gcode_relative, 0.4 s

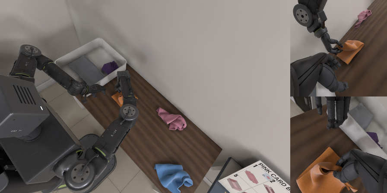R 517 89 863, 1 -49 -87, -3 87 -49, 7, tips 12 31 103, 18 50 105, 3 51 104, -11 47 102, -24 48 92. L 387 169 886, 12 -3 -99, -96 25 -12, 45, tips 12 -10 104, 18 -68 105, 3 -68 105, -11 -69 102, -24 -70 92. Base. Camera 188 -304 1828, 40 24 -89, 70 -70 13

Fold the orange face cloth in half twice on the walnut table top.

T1 G91 G1 X0.2 Y15.9 Z-16.1 A-2.2 B0.2 C0.0 S0.0
T2 G91 G1 X0.0 Y0.0 Z0.0 A0.0 B0.0 C0.0 S45.7
